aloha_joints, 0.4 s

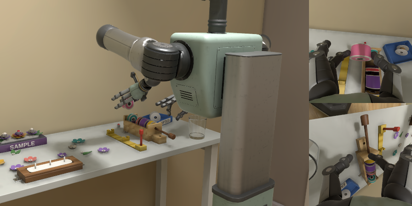R joints 102 64 -115 123 -49 10 66, 448 -178 128, 5 49 -87, 11 86 50, 38, tips 0 -28 145, 23 102 130, 0 27 146, -23 101 131. L joints 101 1 -113 97 -72 -44 -82, 639 -45 177, 80 0 -60, 0 -100 0, 49, tips 0 35 145, 23 -78 145, 0 -32 146, -23 -78 145. Torso joints 830. Base. Camera -819 980 585, 75 -62 -23, -63 -78 3
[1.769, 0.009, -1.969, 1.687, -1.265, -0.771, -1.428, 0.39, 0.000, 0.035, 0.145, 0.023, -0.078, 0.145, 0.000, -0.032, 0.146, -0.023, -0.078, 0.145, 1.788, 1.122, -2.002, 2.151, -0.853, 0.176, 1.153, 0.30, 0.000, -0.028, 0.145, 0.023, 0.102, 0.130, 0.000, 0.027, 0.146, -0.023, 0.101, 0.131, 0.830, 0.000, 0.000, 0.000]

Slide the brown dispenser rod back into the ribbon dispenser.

[1.689, -0.160, -1.998, 1.484, -1.214, -0.770, -1.459, 0.28, 0.000, 0.022, 0.143, 0.023, -0.078, 0.145, 0.000, -0.010, 0.140, -0.023, -0.078, 0.145, 1.704, 1.175, -2.031, 2.317, -0.746, 0.086, 1.087, 0.30, 0.000, -0.029, 0.145, 0.023, 0.104, 0.128, 0.000, 0.027, 0.146, -0.023, 0.103, 0.128, 0.830, 0.000, 0.000, 0.000]
